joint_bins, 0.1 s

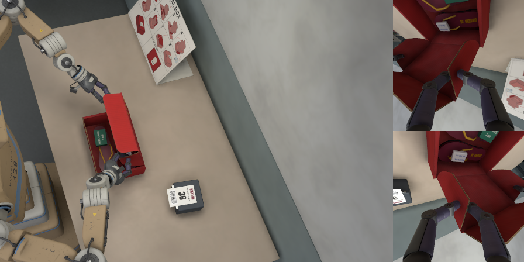R joints 101 41 -97 121 -44 -27 63, 485 -97 223, 61 50 -62, -29 87 40, 0, tips 0 -4 144, 0 9 147. L joints 100 54 -97 122 -40 -18 51, 488 161 224, 60 -51 -62, 32 86 -40, 0, tips 0 4 144, 0 -9 147. Torso joints 469. Base. Camera 284 -568 1760, 29 30 -91, 93 -33 19

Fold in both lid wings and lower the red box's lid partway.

116 133 126 141 143 104 111 1 128 127 129 128 128 128 114 135 126 141 148 108 108 1 128 128 128 128 128 128 128 128 128 128
